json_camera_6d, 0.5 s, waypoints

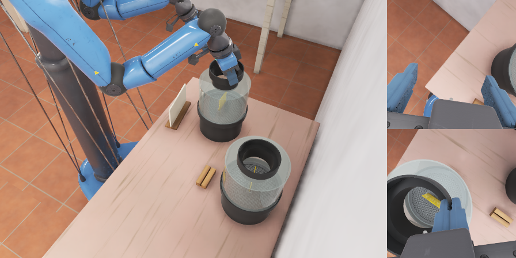R 125 -158 949, 34 53 78, 27 74 -62, 4. L 48 -350 1180, 50 54 67, 2 77 -64, 94. Base. Camera 1728, 0 -63 -77
{"right": {"position": [0.125, -0.158, 0.949], "rotation": [0.900, -0.424, -0.107, 0.274, 0.737, -0.618], "gripper": 0.004}, "left": {"position": [0.048, -0.350, 1.180], "rotation": [0.864, -0.331, -0.379, 0.017, 0.772, -0.636], "gripper": 0.094}, "base": [0.000, 0.000, 0.000]}

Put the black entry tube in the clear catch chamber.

{"right": {"position": [0.123, -0.158, 0.949], "rotation": [0.899, -0.424, -0.108, 0.274, 0.738, -0.617], "gripper": 0.000}, "left": {"position": [0.048, -0.350, 1.180], "rotation": [0.864, -0.332, -0.380, 0.016, 0.771, -0.636], "gripper": 0.094}, "base": [0.000, 0.000, 0.000]}
